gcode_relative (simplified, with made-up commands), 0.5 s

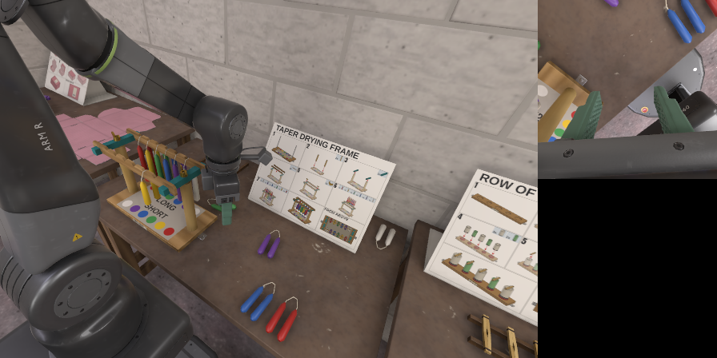R 350 -59 224, -2 0 -100, -64 -77 1, 56. Base. Camera 35 -351 649, 69 39 -61, 54 -83 8

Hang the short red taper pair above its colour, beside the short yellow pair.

G91 G1 X6.8 Y-110.4 Z-69.4 A7.1 B10.8 C21.3 S56.2
